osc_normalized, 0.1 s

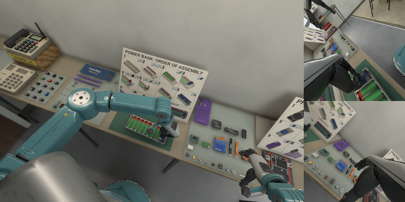R 400 -430 1007, 0 0 -100, 100 0 0, 96, tips 15 -12 123, 21 106 124, 4 106 125. L 461 -108 915, 3 30 -95, 1 96 30, 9, tips 15 -30 124, 16 -62 126, 7 -45 65. Base. Camera 202 -95 1620, 50 13 -86, 33 -94 5

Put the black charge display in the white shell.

[0.000, 0.000, 0.000, 0.000, 0.000, 0.000, -1.00, 0.000, 0.000, 0.000, 0.000, 0.000, 0.000, 0.000, 0.000, 0.000, 0.000, -0.001, -0.025, 0.000, 0.000, -0.014, 1.00, 0.000, 0.000, 0.000, 0.000, 0.000, 0.000, 0.000, 0.000, 0.000, 0.000, 0.000, 0.000]
